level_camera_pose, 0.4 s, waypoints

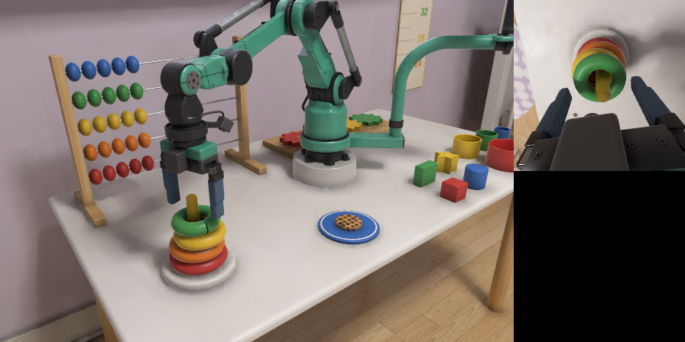R -102 279 531, 0 100 0, -82 0 57, 76. Camera 898, -2 40 92, 100 4 0
R474570383500600500418500557076

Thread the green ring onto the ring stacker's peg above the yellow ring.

R478552388
